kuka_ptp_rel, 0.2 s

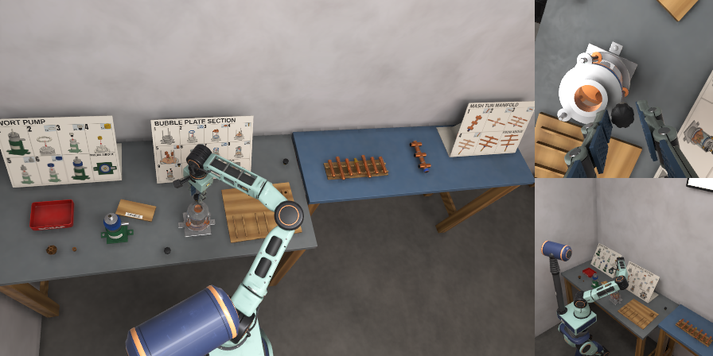R joints 45 65 88 97 115 -85 -77, 531 45 189, 0 0 -100, 80 61 0, 33. Torso joints 354. Base. Camera -142 161 1598, 44 -25 -86, -20 -96 18

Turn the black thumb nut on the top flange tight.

PTP_REL {A1 -0.04, A2 2.42, A3 2.26, A4 -0.08, A5 -2.17, A6 -2.39, A7 -21.59}
